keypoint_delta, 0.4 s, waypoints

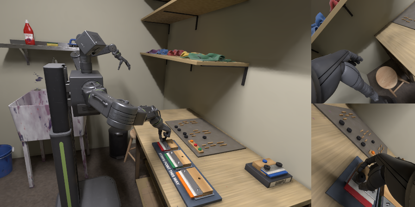R 76 501 869, 0 100 0, 93 0 37, 13, tips 1 22 105, 23 57 106, 5 37 59, -8 35 53, -18 33 48. L -277 187 1529, 0 100 0, -92 0 -40, 81, tips 13 10 103, 18 -89 104, 3 -90 105, -11 -90 102, -24 -88 86. Base. Camera 559, 2 31 95, 100 -6 0

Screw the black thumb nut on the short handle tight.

R500500500512500505488500496t508520497i496481495m500500500l500500500 L500500500 B500500500
